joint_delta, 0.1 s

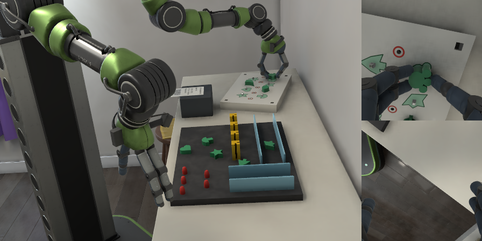R joints -8 59 17 6 -115 9, 665 -124 174, 0 0 -100, 100 0 0, 126, tips 0 -75 146, 12 74 147, -12 74 147. L joints 76 20 66 29 -58 129, 256 745 54, -3 -1 -100, 83 56 -3, 22, tips 0 20 145, 12 -19 146, -12 -19 146. Torso joints 744. Base. Camera 1334 -499 656, -73 53 -42, 63 77 -11

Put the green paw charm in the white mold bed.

R500500499500500500500 L500503483504512492485t500481493i500517493m500516494 B500500500
